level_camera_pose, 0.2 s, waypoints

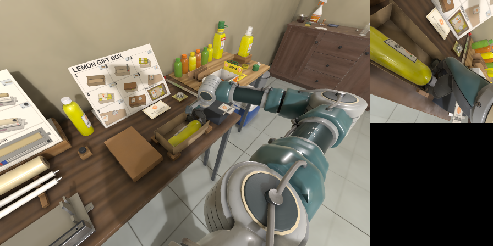R 69 510 509, 31 95 -7, -64 26 72, 15, tips 14 26 124, 15 68 125, 7 45 62, -10 42 56, -22 42 51. Base. Head -56 45. Camera 562, 0 71 70, 100 0 0
R517628377531595493436526572015t500500500i500500500m500500500r500500500l500500500 B500500500 E500500

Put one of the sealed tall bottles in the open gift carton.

R517628377531595493436526572020t500497500i500503500m500499501l501499501 E501500
